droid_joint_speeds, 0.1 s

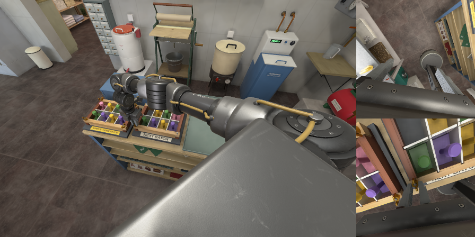R joints 71 -4 -75 21 -78 -22 -13, 635 -109 953, 0 0 -100, -84 -55 0, 16. L joints -15 134 20 108 -74 39 127, 414 481 1359, 0 0 -100, 0 -100 0, 110. Torso joints 919. Base. Head -36 53. Camera 110 -44 1607, 49 -36 -80, -59 -81 0

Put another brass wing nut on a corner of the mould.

[0.03, 0.19, 0.10, 0.47, -0.22, -0.12, 0.30, 0.85, 0.00, 0.00, 0.00, 0.00, 0.00, 0.00, 0.01, 0.00, 0.001, 0.000, 0.000, 0.00, 0.00, 0.00]
